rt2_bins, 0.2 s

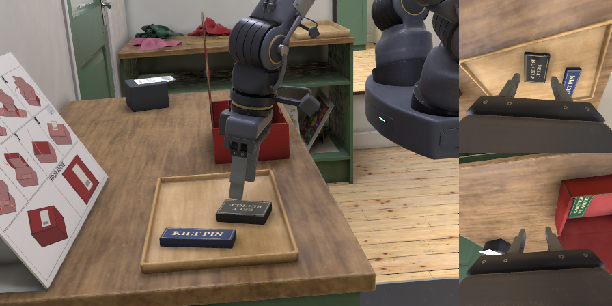R 425 -200 136, 50 -1 -87, 1 100 0, 41. L 502 397 64, 16 -6 -99, 33 94 0, 65. Base. Camera 540 1277 407, -2 -95 -31, -100 4 -6

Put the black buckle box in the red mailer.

0 128 128 128 128 128 128 161 128 127 108 128 128 128 68 128 128 128
